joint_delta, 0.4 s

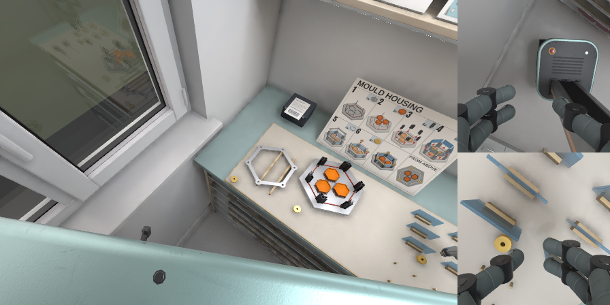R joints -14 60 64 68 -64 55, 302 -663 88, 0 -1 -100, 19 -98 1, 20, tips 0 -19 146, 12 18 147, -12 18 147. L joints -55 1 136 1 -81 91, 131 239 107, 0 0 -100, 0 -100 0, 38, tips 0 28 146, 12 -27 147, -12 -27 147. Torso joints 930. Base. Camera 118 8 826, 51 8 -86, 15 -99 0

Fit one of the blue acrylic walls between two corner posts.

R520504394546516023499t500500500i500500500m500500500 Lt500500500i500500500m500500500 B500500500
